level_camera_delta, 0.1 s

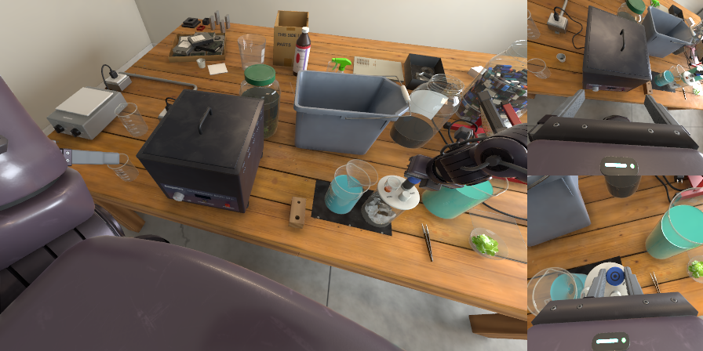R 436 506 353, 21 86 47, 91 0 -41, 32. L -323 311 260, 40 73 55, 92 -29 -28, 110. Base. Camera 729, 0 82 57, 100 0 0

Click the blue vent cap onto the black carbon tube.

R500501499500499500468 L501500502500500500500 B500500500
